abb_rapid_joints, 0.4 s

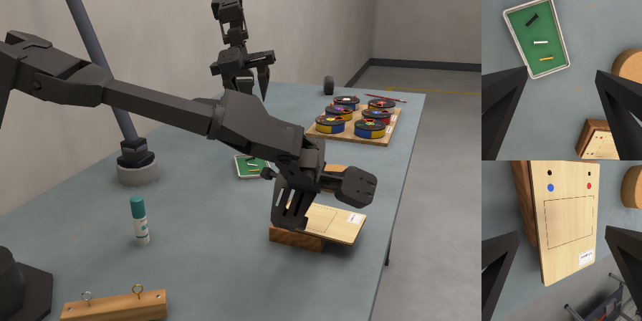R joints 26 28 82 40 63 10, 472 -138 103, -7 61 -79, 4 80 60, 66. L joints 66 2 97 -12 83 -11, 248 156 184, 19 10 -98, 96 19 21, 52. Camera 652 -742 477, -40 82 -42, 90 43 -3
T_ROB_R: MoveAbsJ [26.1,27.7,82.2,40.3,62.5,10.0], vmax, fine, tool0;
T_ROB_R: g_MoveTo 66.0;
T_ROB_L: MoveAbsJ [65.9,1.6,96.5,-12.4,82.6,-10.8], vmax, fine, tool0;
T_ROB_L: g_MoveTo 52.0;

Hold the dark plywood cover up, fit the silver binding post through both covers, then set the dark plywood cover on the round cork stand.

T_ROB_R: MoveAbsJ [17.8,30.6,87.9,65.0,64.1,-15.9], vmax, fine, tool0;
T_ROB_R: g_MoveTo 65.6;
T_ROB_L: MoveAbsJ [71.4,0.7,105.8,-18.8,72.0,-43.5], vmax, fine, tool0;
T_ROB_L: g_MoveTo 48.1;
